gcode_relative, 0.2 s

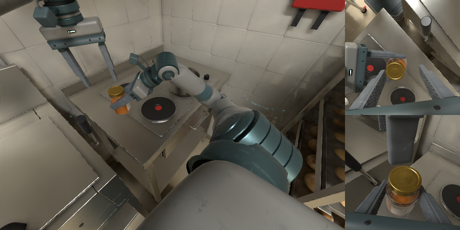R 547 -259 131, 67 46 -59, 57 -82 0, 69. L 541 -226 245, 0 -7 -100, 56 83 -6, 79. Camera 105 -66 492, 43 -54 -73, -78 -62 0

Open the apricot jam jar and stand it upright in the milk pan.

T1 G91 G1 X-0.9 Y9.9 Z-0.6 A-0.2 B0.3 C1.4 S51.0
T2 G91 G1 X0.2 Y-6.7 Z-15.2 A2.0 B0.2 C-4.0 S79.0
